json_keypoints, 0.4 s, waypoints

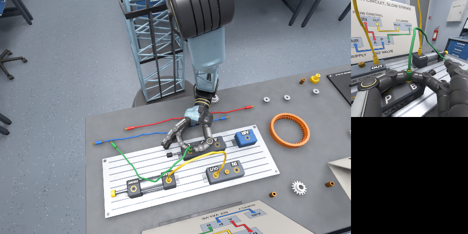R 665 -129 67, 76 -61 -20, -63 -78 0, 4, tips 0 -15 159, 30 95 176, 0 12 161, -30 95 176. Base. Camera 906 -273 781, -48 18 -86, 37 93 -2
{"arm": {"points": [573.0, -55.1, 90.7, 672.1, -119.6, 66.9, 657.2, -138.2, 66.9], "thumb": [0.0, -15.4, 158.5], "index": [30.3, 95.0, 176.4], "middle": [0.0, 11.8, 161.1], "ring": [-30.3, 94.7, 176.3]}, "base": [0.0, 0.0, 0.000]}

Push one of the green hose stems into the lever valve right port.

{"arm": {"points": [572.9, -53.9, 86.8, 670.2, -120.4, 62.2, 657.6, -135.9, 62.2], "thumb": [0.0, 3.2, 145.4], "index": [30.3, 95.3, 176.1], "middle": [0.0, -18.2, 137.5], "ring": [-30.3, 95.9, 176.2]}, "base": [0.4, 0.0, 0.000]}
